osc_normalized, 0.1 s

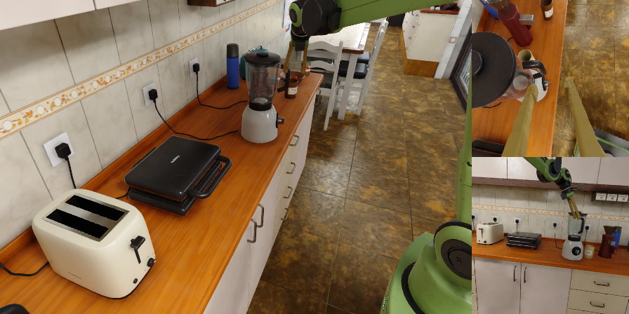R 709 -469 343, 25 -42 -87, -86 -51 0, 50. Camera 219 593 728, 48 -66 -57, -81 -59 0

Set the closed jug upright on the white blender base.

[-0.003, -0.002, 0.006, 0.000, 0.000, 0.000, -0.03]
